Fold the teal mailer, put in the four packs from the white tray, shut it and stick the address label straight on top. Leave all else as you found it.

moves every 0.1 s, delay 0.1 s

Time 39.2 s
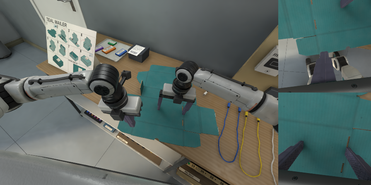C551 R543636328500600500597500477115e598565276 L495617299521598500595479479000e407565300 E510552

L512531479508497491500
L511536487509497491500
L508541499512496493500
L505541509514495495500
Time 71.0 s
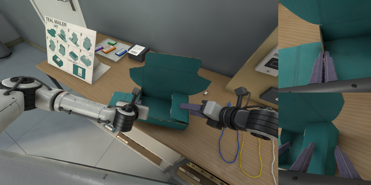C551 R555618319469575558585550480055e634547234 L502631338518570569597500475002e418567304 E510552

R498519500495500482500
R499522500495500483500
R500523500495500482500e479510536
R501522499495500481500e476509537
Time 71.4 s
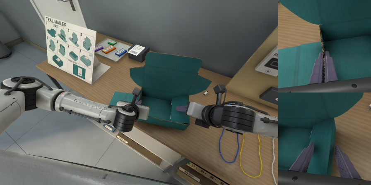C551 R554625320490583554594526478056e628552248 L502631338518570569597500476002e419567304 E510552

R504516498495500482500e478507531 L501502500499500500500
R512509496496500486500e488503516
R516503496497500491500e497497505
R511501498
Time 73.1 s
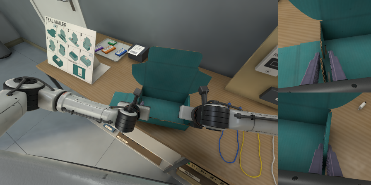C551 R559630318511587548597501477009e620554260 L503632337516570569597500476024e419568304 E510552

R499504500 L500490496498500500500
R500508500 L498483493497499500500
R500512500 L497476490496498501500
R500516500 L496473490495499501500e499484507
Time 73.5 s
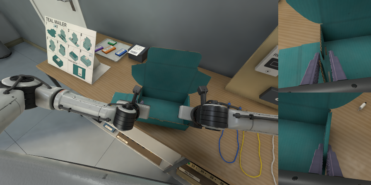C551 R559630319511587548597500477009e620554260 L502628336517572567597499477024e418566304 E510552

R500519499 L497475492491500501500e495481507
R500521499499500500504 L497476495487500500500e493481505
R500523499 L497476495485500500500e492480505
R500522499 L497479495487500500500
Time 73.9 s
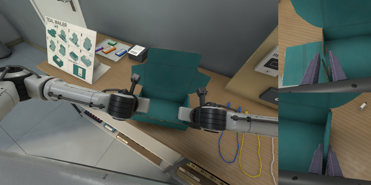C551 R559631319512586550597500477010e619555261 L501617332515580558597497478024e417559307 E510552

L499489498493500500500
R501514498
R501514498
L501500502
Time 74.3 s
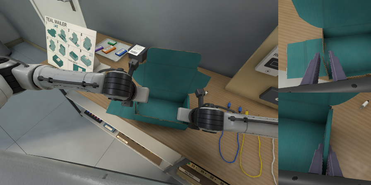C551 R559633319512586549597500477009e619556261 L500610330516586548597495478024e415554308 E510552

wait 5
L500500501
hold
hold
hold
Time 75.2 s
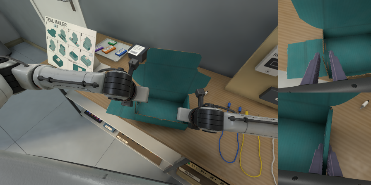C551 R559633319512586549597500477009e619556261 L500610330516586548597495478024e415554308 E510552

R501512498499500501490 L483500506499500496476
R501510498 L465500510498500492500
R501509498 L457501511497500490500
R501507498 L458500511497500490500
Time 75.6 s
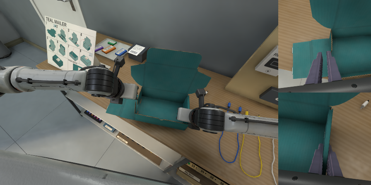C551 R559633319511586549597500477009e619556260 L490610333522586547597487478001e403553303 E510552

L459500511498500490500
R501506498 L460501510498500490500
R501506498500500505500 L457507510497500490500
R502506498501500509500 L456513511497500490500
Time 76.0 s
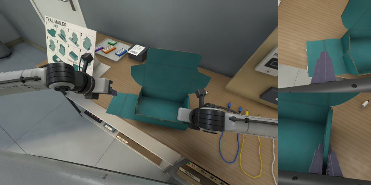C551 R559633319511586549597501477009e619556260 L472610337535583543593472479000e380548284 E510552

R502506498501500511500 L461520509498500490500
R502506498501500510500 L469524507498500490500
R501506498500500507500 L482525505498500490500
R501506498 L494523503498500489500
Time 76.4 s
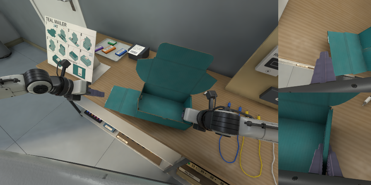C551 R559633319497585553596517478009e625555252 L456619341548578540588457480000e370542268 E510552

L500522500497500489500
R501506498499500500500 L504520500498500490500
L515518497498500490500e505508509
L528515494498500491500
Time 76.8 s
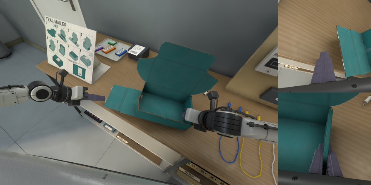C551 R559633319497585553596518478009e626555250 L457628341560571537580442482000e370544267 E510552

L536509493
L539504491499500498540
L538498492499500497540
R500506498499500499500 L535494492499500496540
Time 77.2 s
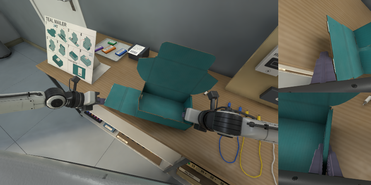C551 R559633319496585553596518478009e626555250 L472631337565567536575436483001e374549274 E510552

R500506498498500496500 L529488494499500495540
R500506498497500492500e489500518 L524484495499500495526
R500506498497500490500e486501521 L520482496499500497500
R500506499497500490500 L519480496
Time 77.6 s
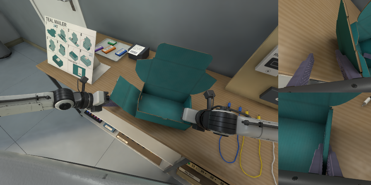C551 R559633319502586551597511477009e624555253 L484626334569563535571431484060e377554276 E510552

R500506498497500492500 L518479497
R500506498497500493500 L517480497
L517483497
L517487496500500499496
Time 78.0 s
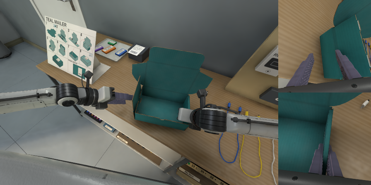C551 R559633319510586550597502477009e620555259 L491618333569563535571431484060e379556278 E510552

L518493496501500501500
L521498495501500504500
L523505494501501508500
L522510494503501513500
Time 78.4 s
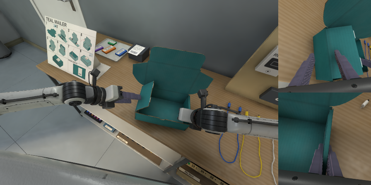C551 R559633319510586550597502477009e620555259 L499615331566566537574435484055e383559282 E510552

R498506499 L517511495503501516500
L510510497503500518500e533507527
L505513499504500518500
L502518499504500518500
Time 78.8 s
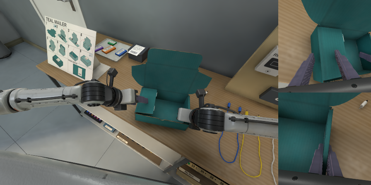C551 R559633319512586549597500477009e619556260 L505618330550577540587454480056e395565292 E510552

L501523499503500518500
L501523500503500518500
L500521500503500519500
L498518500503500519500
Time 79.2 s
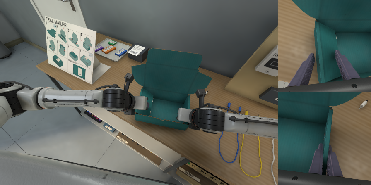C551 R559633319512586549597500477009e619556260 L505626330529584545595479478056e409569299 E510552

L490511502503500515500
L483504505502500511500
L487501504501500506500
hold
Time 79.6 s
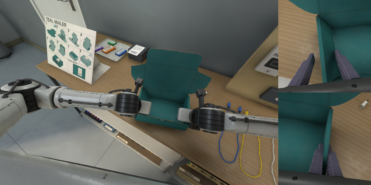C551 R559633319511586549597500477009e619556260 L501630330512587549597499478056e418569302 E510552

L498500501500500501500
L499500501500500501460
L499501501500500500460
L500501501500500500460
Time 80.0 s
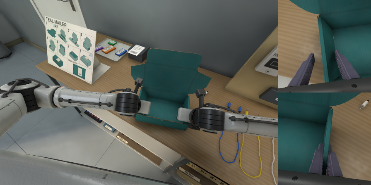C551 R559633319511586549597500477009e619556260 L501630330511587549597500477056e418569303 E510552

L500501500500500500460
L496501502500499501476e500496502
hold
hold
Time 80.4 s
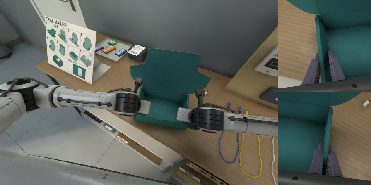C551 R558633319511587549597501477009e619556261 L502629330513586548597498477019e418569303 E510552

L498506501
L500511500
L500515500
L500519500
